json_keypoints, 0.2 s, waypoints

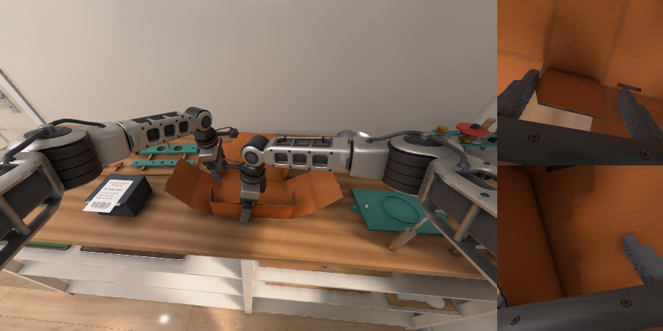R 456 11 17, -2 14 -99, 100 -2 -3, 96. L 603 104 43, 13 -18 -97, -99 4 -14, 93. Base. Head 0 42. Camera 122 0 481, 74 0 -67, 0 -100 0
{"right": {"points": [459.0, -6.0, 135.8, 398.0, 12.2, 18.6, 514.4, 10.4, 15.6]}, "left": {"points": [586.5, 125.4, 159.7, 546.7, 106.2, 34.7, 658.3, 101.7, 50.7]}, "base": [0.0, 0.0, 0.000], "head": [0.001, 0.735]}

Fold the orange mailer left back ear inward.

{"right": {"points": [461.4, -6.9, 124.8, 395.1, 10.7, 10.5, 511.0, 9.4, 2.1]}, "left": {"points": [583.3, 124.4, 171.5, 538.3, 106.6, 48.2, 649.8, 101.1, 59.3]}}
